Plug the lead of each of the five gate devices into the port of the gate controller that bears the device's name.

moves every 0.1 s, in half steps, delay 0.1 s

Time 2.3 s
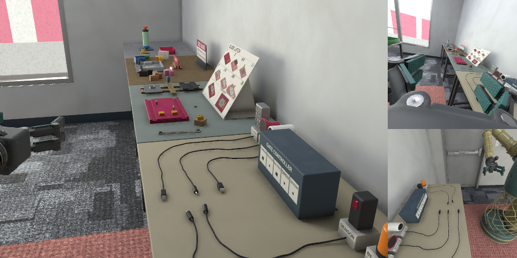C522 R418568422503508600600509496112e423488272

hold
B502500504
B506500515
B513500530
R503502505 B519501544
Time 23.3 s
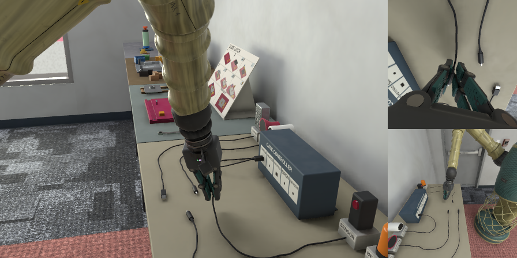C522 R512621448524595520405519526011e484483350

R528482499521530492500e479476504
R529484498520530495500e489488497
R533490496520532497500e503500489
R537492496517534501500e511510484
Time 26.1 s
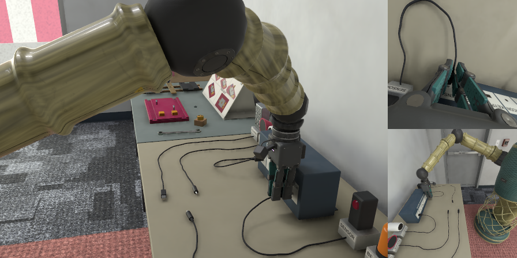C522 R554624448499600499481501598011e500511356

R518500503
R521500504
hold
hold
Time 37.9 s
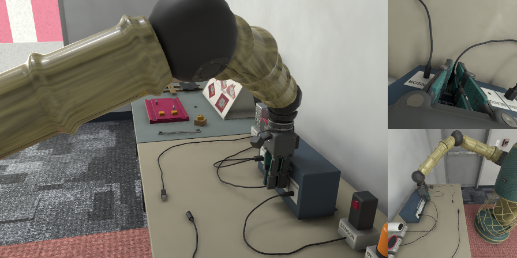C522 R554624462499600499480501598011e500516368

hold
hold
R496498500500500500527
hold
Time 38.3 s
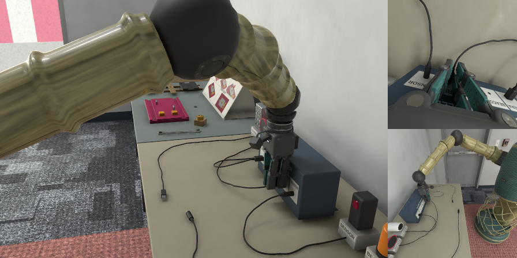C522 R553624462500600499480501598012e500515367

hold
hold
R493492497502498499500
R481474495504494495500
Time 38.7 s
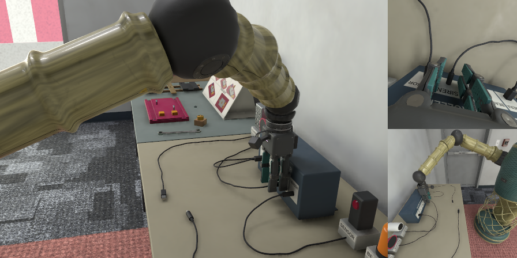C522 R553624461500600499480501598038e500514367

R474466495507488489500
R471468494510480482500
R472478493512474478500
R473482491511472477500e483456457
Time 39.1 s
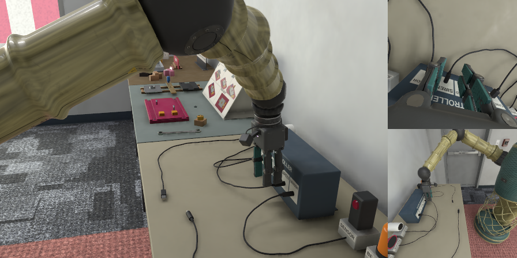C522 R548617460510599506469497595038e497506361

R468484489510472475500e480456460
R463486490509472476500
R460488489507470477500
R457490487504470476500
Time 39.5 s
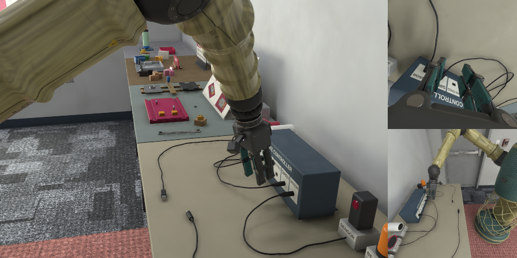C522 R541614458525595517449498586038e493496353

R456492485503470477500
R453494484501470478500e469454491
R449498482497468480500e472460493
R447502479496466482500e472462496
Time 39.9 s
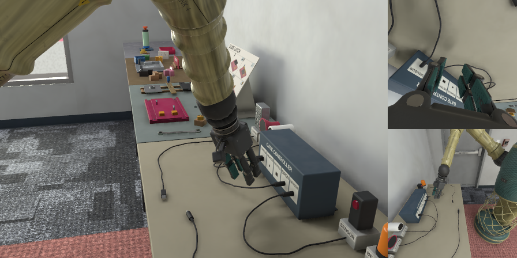C522 R531613454536590526431506572038e486485350

R445504480492466484500e475468497
R443506479487466487500e480476498
R445508480485468491500
R448510480482468494500
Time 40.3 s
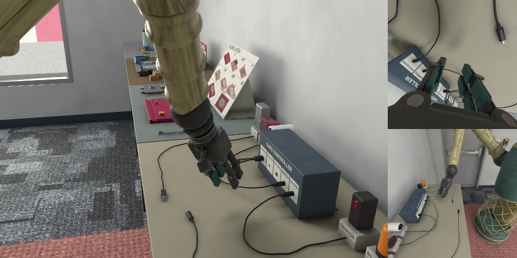C522 R519614450538587530416519551038e480478349

R451512481481466500500
R452512483480466503500
R457514484479468504500e497498502
R462514484476470507500e509510495
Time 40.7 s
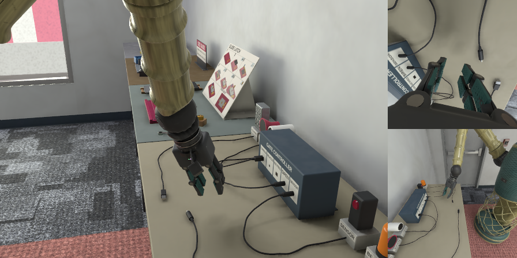C522 R509616445532591526407525526038e477474351

R467516488478470511500e519522486
R472516489480470513500e528530481
R477518489478472514500e537540480
R478518490478472514500e539544483
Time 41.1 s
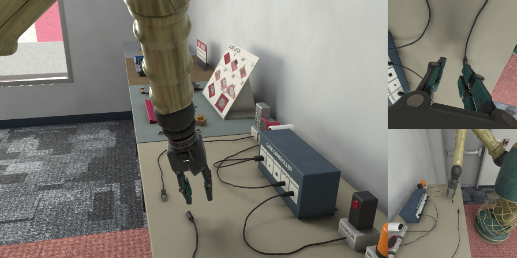C522 R502620442520597517402520500038e480477349

R481518493479470515500
R485518495480470517500
R491518496484474517500
R496516498488480515500
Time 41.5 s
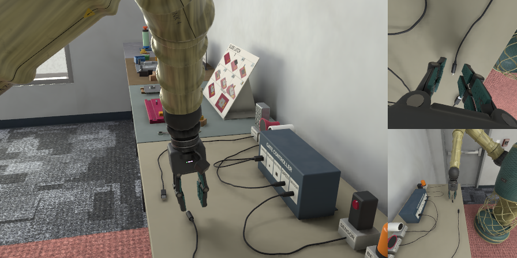C522 R498624441506600504403507477038e488487346

R499510498490486511500
hold
R498500501
hold
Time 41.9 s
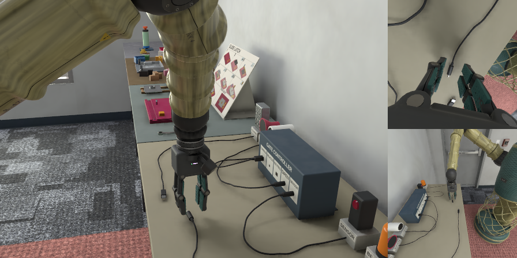C522 R498626440500600499405499469038e492493346

hold
R501520502499500498493
R502538503
R502544503500498500500e512524516
